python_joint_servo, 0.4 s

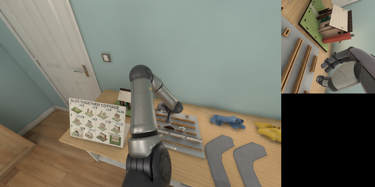R joints -36 129 85 118 -61 69 11, 39 -572 150, -14 -33 -93, 88 -47 4, 15, tips 13 25 104, 20 53 105, 5 53 105, -8 34 56. Torso joints 831. Base. Head -75 40. Camera 72 -85 713, 20 -74 -64, -96 -27 0
arm.servo_j([-0.636, 2.248, 1.481, 2.062, -1.071, 1.201, 0.187])
arm.gripper.move(0.015)
arm.move_thumb(0.013, 0.025, 0.104)
arm.move_index(0.020, 0.053, 0.105)
arm.move_middle(0.005, 0.053, 0.105)
arm.move_ring(-0.008, 0.034, 0.056)
torso.move(0.831)
base.move(0.000, 0.000, 0.000)
head.move(-1.301, 0.698)

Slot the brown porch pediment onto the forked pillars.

arm.servo_j([-0.612, 2.254, 1.442, 2.124, -0.998, 1.100, 0.407])
arm.gripper.move(0.016)
arm.move_index(0.020, 0.054, 0.105)
arm.move_middle(0.005, 0.054, 0.105)
head.move(-1.299, 0.699)
